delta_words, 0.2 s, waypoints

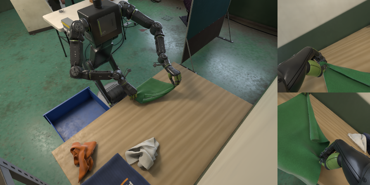R -81 1027 849, 11 99 4, 76 -6 -65, 0, tips 16 37 125, 22 51 126, 5 49 125, -13 47 121, -28 49 109. L 225 941 880, 15 85 -51, -60 49 64, 0, tips 15 -45 121, 20 -61 125, 4 -57 124, -12 -54 122, -28 -56 109. Base. Camera 1849, -3 76 65, 100 5 0

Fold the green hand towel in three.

R right 4 near 5 cw 1 tipright 1t504535482i496481491m500491495r500500500l500500500 L right 11 down 4 near 10 tipaway 0t504477488i499519493m501507497r500500500l500499500 B500500500
